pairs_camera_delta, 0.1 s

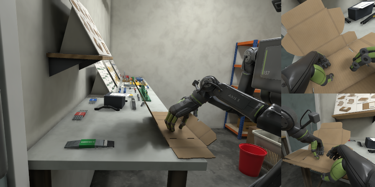R 222 102 834, -23 77 -59, -90 -40 -17, 57, tips 13 10 124, 21 82 126, 4 82 125, -12 82 121, -27 84 109. L 152 141 756, -6 92 39, 100 3 8, 26, tips 15 -27 124, 21 -67 125, 4 -68 125, -12 -68 122, -27 -70 109. Base. Camera 1144, 5 -98 -19

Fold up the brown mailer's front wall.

R: position x=-11 y=-3 z=-1 rotation rx=+1.1 ry=+1.9 rz=-9.4 grip=-16 thumb thumb_x=+3 thumb_y=+8 thumb_z=+0 index index_x=+0 index_y=+0 index_z=+0 middle middle_x=+0 middle_y=+0 middle_z=+0 ring ring_x=+0 ring_y=-1 ring_z=+0 little little_x=+0 little_y=+0 little_z=+0 | L: position x=+2 y=+20 z=+3 rotation rx=+0.8 ry=+0.7 rz=-2.3 grip=+8 thumb thumb_x=+0 thumb_y=+0 thumb_z=+0 index index_x=+0 index_y=+0 index_z=+0 middle middle_x=-1 middle_y=-15 middle_z=+5 ring ring_x=-1 ring_y=-14 ring_z=+4 little little_x=+0 little_y=+0 little_z=+0 | base forward=+0 left=+0 turn_left=+0.0
